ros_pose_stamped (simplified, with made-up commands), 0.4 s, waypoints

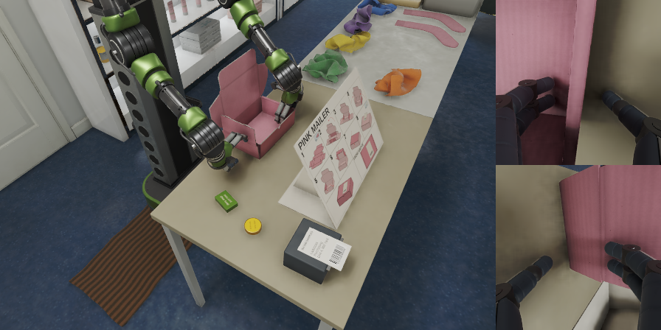R 450 -177 822, -4 83 -56, 4 56 83, 63, tips 0 -40 146, 12 39 147, -12 42 146. L 481 106 780, -15 -5 -99, 5 100 -5, 55, tips 0 37 146, 12 -36 146, -12 -35 146. Base. Camera 935 -807 1597, -40 56 -73, 84 54 -5
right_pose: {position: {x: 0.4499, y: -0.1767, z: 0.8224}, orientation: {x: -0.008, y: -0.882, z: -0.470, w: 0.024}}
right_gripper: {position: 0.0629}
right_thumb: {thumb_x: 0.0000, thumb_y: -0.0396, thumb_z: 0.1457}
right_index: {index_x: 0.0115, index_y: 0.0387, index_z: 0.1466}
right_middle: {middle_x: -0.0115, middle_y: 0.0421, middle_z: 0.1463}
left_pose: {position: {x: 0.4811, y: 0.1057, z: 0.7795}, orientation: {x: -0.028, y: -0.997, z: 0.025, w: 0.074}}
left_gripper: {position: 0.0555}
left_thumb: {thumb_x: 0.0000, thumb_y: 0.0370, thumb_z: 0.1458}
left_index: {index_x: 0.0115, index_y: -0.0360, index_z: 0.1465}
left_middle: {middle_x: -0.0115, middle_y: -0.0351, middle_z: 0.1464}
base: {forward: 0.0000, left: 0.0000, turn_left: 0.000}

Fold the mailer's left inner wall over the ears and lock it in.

right_pose: {position: {x: 0.4504, y: -0.1526, z: 0.8331}, orientation: {x: -0.012, y: -0.922, z: -0.387, w: 0.029}}
right_gripper: {position: 0.0611}
right_thumb: {thumb_x: 0.0000, thumb_y: -0.0397, thumb_z: 0.1457}
right_middle: {middle_x: -0.0115, middle_y: 0.0379, middle_z: 0.1470}
left_pose: {position: {x: 0.4774, y: 0.1101, z: 0.7712}, orientation: {x: -0.023, y: -0.996, z: 0.014, w: 0.080}}
left_gripper: {position: 0.0405}
left_thumb: {thumb_x: 0.0000, thumb_y: 0.0365, thumb_z: 0.1462}
left_index: {index_x: 0.0115, index_y: -0.0362, index_z: 0.1464}
left_middle: {middle_x: -0.0115, middle_y: -0.0183, middle_z: 0.1456}
base: {forward: 0.0001, left: 0.0000, turn_left: 0.000}
